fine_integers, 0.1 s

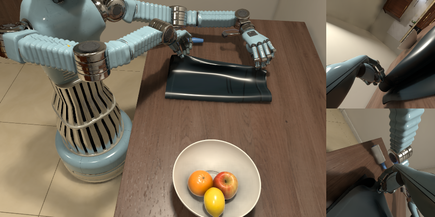R 330 370 74, 46 17 -87, -65 73 -20, 0, tips 16 83 124, 24 100 127, 6 100 127, -11 97 122, -28 100 107. L 577 571 68, 55 -12 -83, -69 48 -53, 0, tips 15 -89 123, 26 -99 127, 6 -95 126, -11 -94 122, -28 -97 106. Camera 980 -270 824, -49 40 -77, 64 77 0
33037,36981,7367,-9917,24322,-177,39,1592,8308,12444,2430,10027,12661,583,9967,12706,-1105,9660,12230,-2799,9964,10661,57663,57115,6755,-12946,23038,-5469,0,1541,-8866,12258,2578,-9930,12712,639,-9538,12572,-1102,-9377,12234,-2805,-9667,10619

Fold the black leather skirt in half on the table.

32277,37556,4891,-9918,24142,-453,0,1755,9206,12028,2342,9395,12485,618,9546,12541,-1106,9652,12235,-2790,9990,10655,57271,57706,4605,-12961,22899,-5668,50,1779,-9598,11897,2358,-8907,12387,631,-9413,12559,-1103,-9406,12242,-2798,-9650,10615
